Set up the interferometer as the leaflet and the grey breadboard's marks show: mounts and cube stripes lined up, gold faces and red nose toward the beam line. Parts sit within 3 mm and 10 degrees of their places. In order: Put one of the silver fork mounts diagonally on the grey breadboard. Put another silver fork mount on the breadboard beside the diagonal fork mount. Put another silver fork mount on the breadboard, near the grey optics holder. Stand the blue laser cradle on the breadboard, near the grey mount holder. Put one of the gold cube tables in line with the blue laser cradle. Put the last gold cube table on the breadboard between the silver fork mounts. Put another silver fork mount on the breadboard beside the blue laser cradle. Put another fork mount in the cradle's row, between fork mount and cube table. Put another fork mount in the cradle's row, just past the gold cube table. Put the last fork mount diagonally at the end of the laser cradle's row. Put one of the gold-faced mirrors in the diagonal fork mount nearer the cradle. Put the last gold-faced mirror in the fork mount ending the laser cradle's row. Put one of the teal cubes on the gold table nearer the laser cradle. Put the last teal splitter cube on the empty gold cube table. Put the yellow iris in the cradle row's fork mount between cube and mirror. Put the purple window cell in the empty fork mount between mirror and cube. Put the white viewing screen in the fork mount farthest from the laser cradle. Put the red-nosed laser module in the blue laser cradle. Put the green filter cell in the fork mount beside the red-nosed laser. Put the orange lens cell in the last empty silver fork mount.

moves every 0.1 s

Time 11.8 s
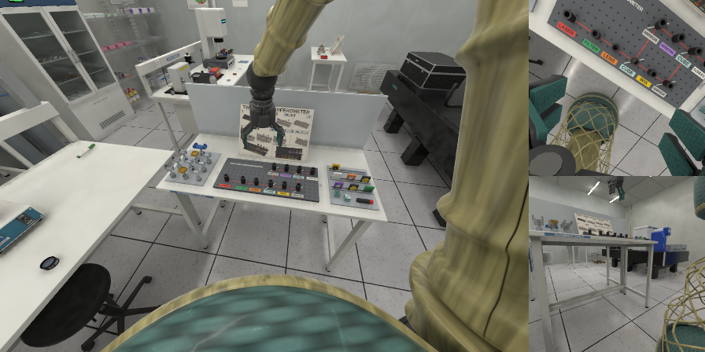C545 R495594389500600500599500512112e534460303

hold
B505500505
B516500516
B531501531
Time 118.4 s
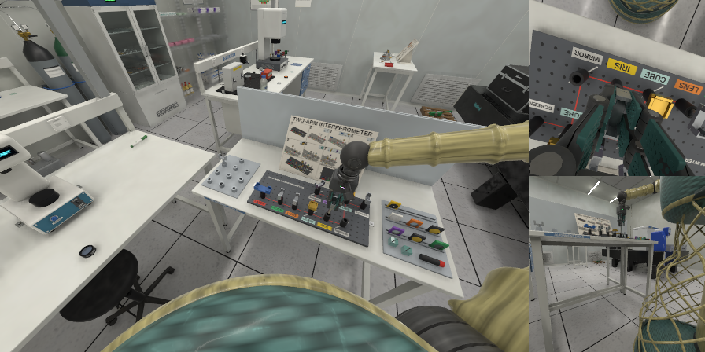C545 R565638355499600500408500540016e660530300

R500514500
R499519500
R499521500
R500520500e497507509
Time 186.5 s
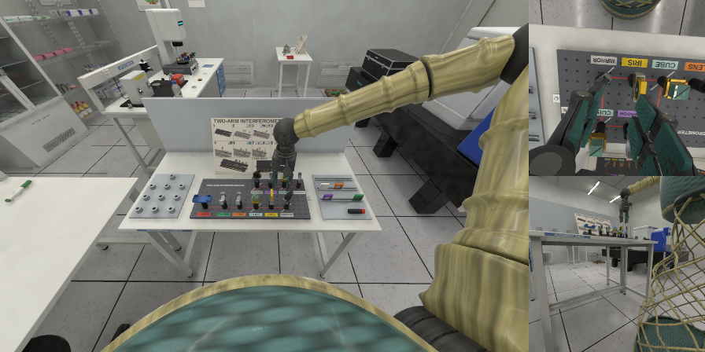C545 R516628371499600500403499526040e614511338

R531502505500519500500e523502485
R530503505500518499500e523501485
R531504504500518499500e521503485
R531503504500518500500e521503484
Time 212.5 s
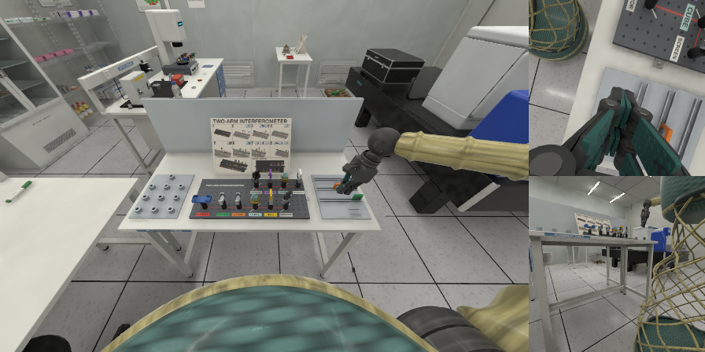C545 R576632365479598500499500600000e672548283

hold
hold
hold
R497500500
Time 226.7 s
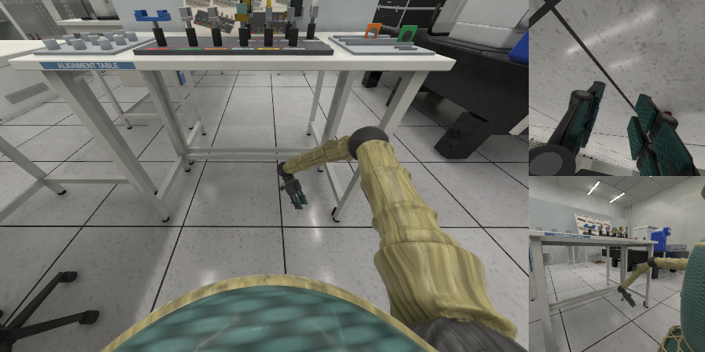C545 R552712407546574450569506572040e578583369

R537512536490499485500e460550501
R543512529491499484500e464553496
R547514520491499484500e469557490
R551514508491499485500e479556486
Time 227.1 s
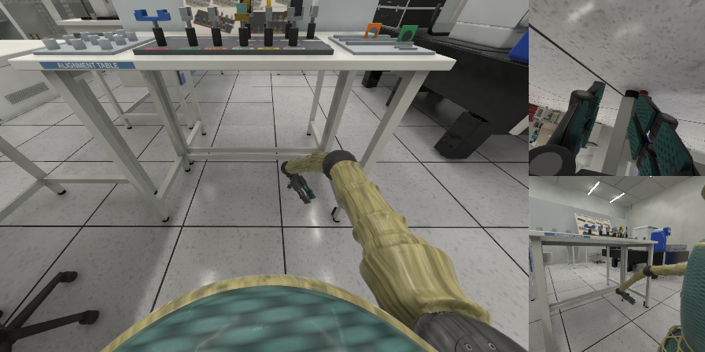C545 R569717419559554440570503571040e563606368

R551514500493498487500
R547512494496498491500
R538510492
R529507493
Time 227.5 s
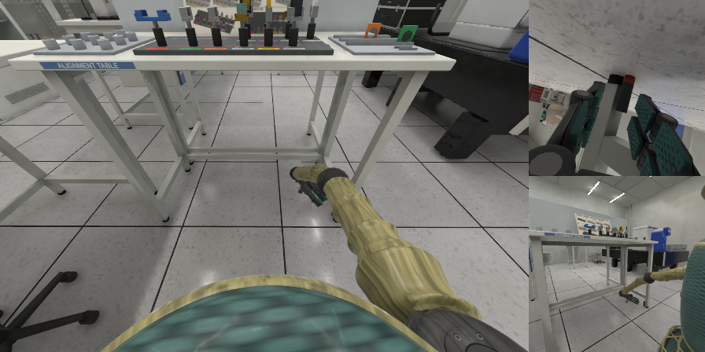C545 R588722418565542436570501572040e563620363

R519505495
hold
R503500500
hold
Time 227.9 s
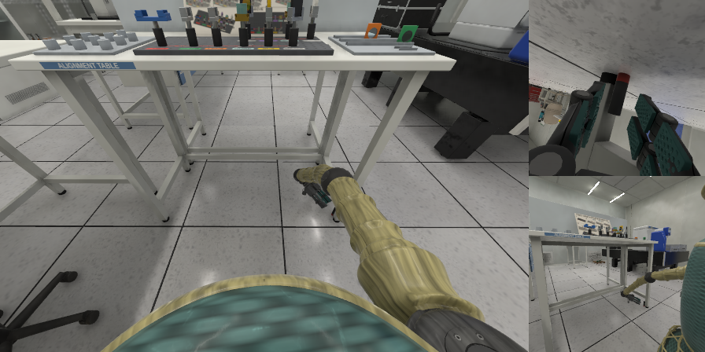C545 R592724417565542437569500572040e565619363

hold
hold
hold
R502502499500500500494
R504504498500501500500
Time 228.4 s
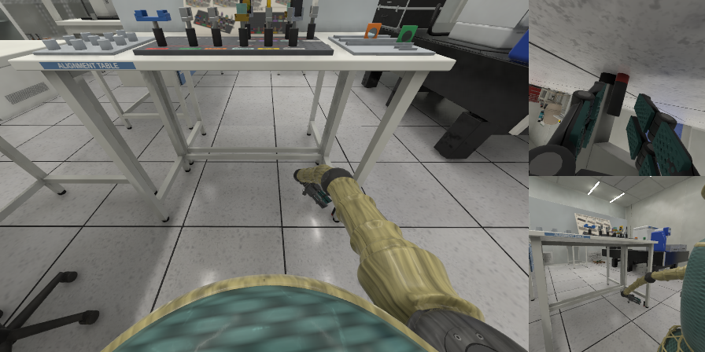C545 R593725416565542437569500572034e566620363

R508509496501503501500
R511513494501505501500
R514514491501506501500
R514512489501505501500
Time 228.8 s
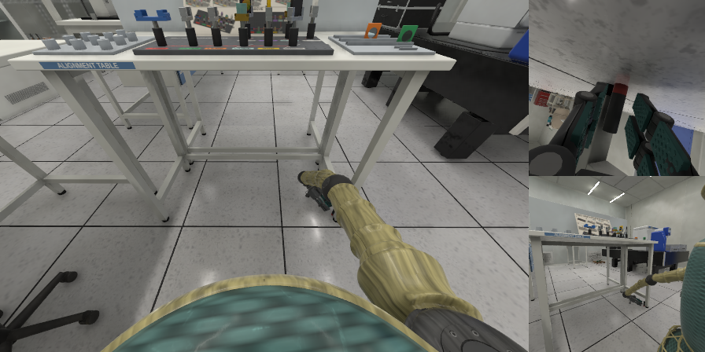C545 R598730413560544433574500567034e567626360

R514507489
R512504489500501500500
R508501491
R505500494
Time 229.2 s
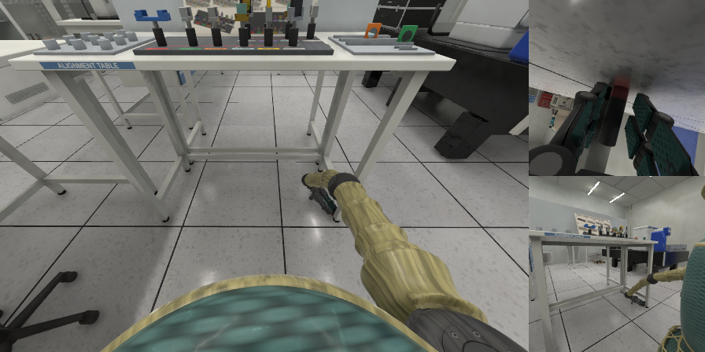C545 R602732409559544432575500566034e572623361

hold
hold
hold
hold
R500499500500500500466
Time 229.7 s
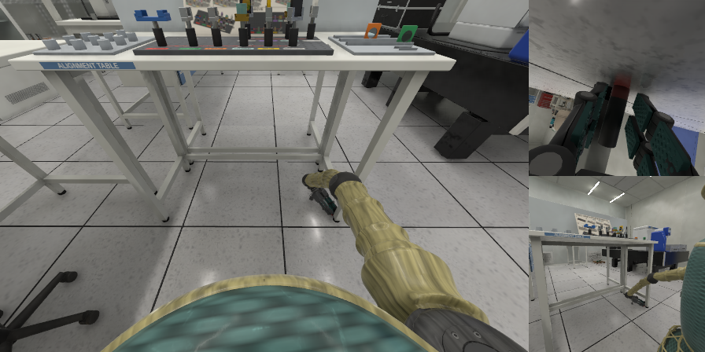C545 R603732409559544432576500566034e573623361

hold
hold
hold
R500500500
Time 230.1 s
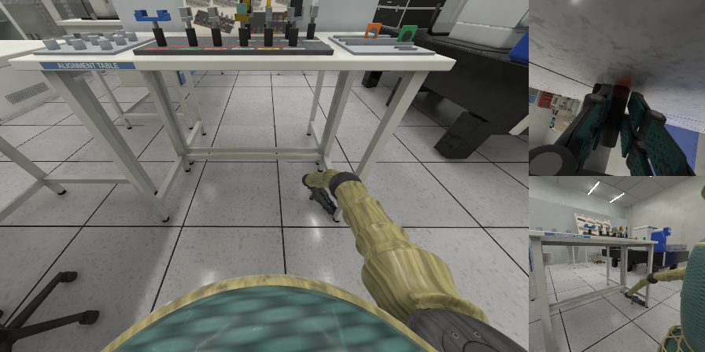C545 R603732409559544432576500565021e573623361

R497498503
R493496507
R489494513
R484493516501500500500
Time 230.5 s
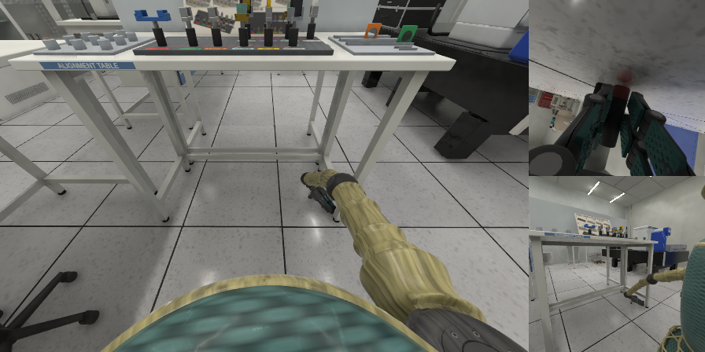C545 R600730412558544432576500565021e570625361

R473489518502500501500
R463484519505499503500e490483509
R454483517509498505500
R450481513512498508500
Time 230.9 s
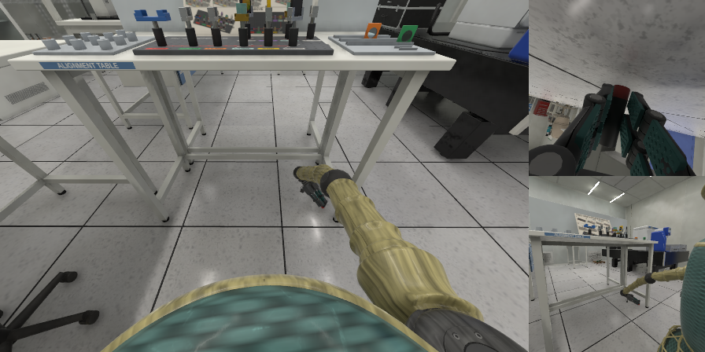C545 R585725419558552437575498567021e565618364

R447480505513499510500
R448481496514500511500e523439512
R451483483513500511500e528443507
R455485472512499511500e530446502
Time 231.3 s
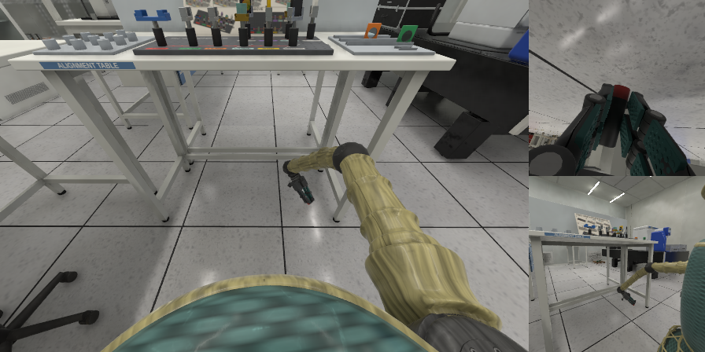C545 R563717418551571450573495568021e573592369

R461487462512499511500e534451498
R467488456512500512500
R473489451512500512500
R479488449511499512500e536462489
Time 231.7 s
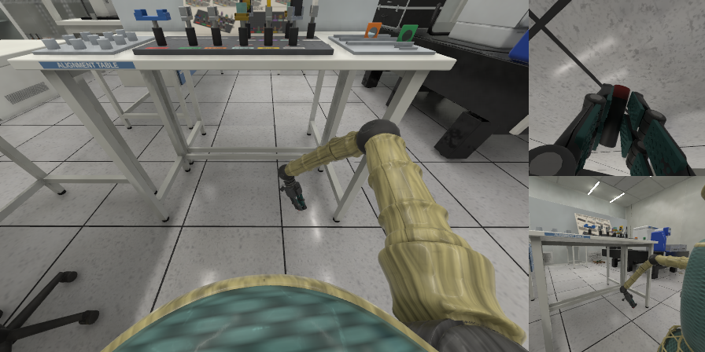C545 R548712400539586467572494569021e586572368

R485487446510499512500e539468486
R490487445510499513500e542471483
R496486445510499513500e541472481
R501486445510499513500e543477478
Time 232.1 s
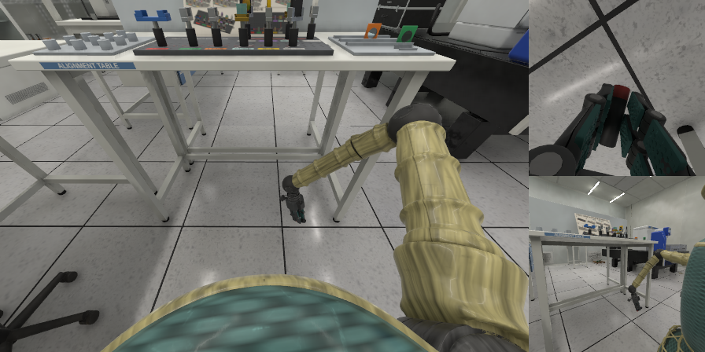C545 R543707377523596483572495570021e602558361

R505486444510499513500e547484474
R508486446509499512500e550489471
R509487451507498511500e548496470
R507489459505499509500e543500472
